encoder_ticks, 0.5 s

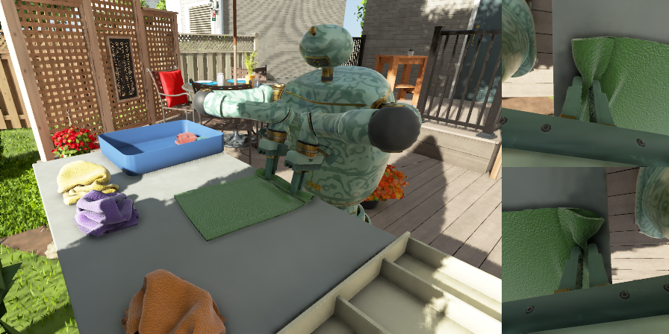R joints 110 19 -93 140 -138 111 171, 355 -45 818, 21 4 -98, -97 -7 -21, 9. L joints 121 29 -102 144 108 -96 50, 365 87 817, 20 -5 -98, 98 -10 20, 11. Torso joints 152. Base. Camera 975 620 1232, -58 -72 -39, -78 62 1
3303,2262,993,3645,473,3316,3993,9,3422,2372,885,3692,3281,960,2618,11,152,0,0,2048

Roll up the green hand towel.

3305,2267,990,3641,473,3314,3985,8,3422,2376,885,3690,3279,960,2613,5,151,0,0,2048
